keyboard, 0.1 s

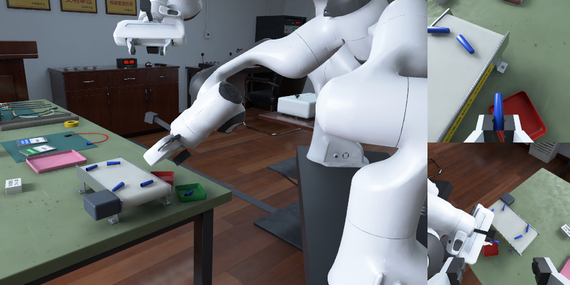R -179 41 956, -2 63 -78, -100 0 3, 70. L -147 323 868, -68 70 23, 36 4 93, 10. Camera 402, 1 30 95, 100 -2 0

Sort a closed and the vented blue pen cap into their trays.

L> d3 f6 w6 q4 x10
